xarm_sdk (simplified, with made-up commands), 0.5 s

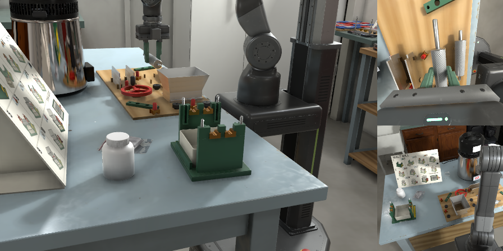R 379 -212 917, 0 0 -100, -100 0 0, 31. Base. Camera 823 1241 1256, -35 -86 -36, -93 37 3
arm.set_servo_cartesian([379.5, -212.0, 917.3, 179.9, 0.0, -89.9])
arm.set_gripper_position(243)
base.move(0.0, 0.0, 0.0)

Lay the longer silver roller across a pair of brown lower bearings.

arm.set_servo_cartesian([388.0, -105.1, 964.9, 180.1, 0.2, -90.9])
arm.set_gripper_position(167)
base.move(0.1, 0.0, 0.0)
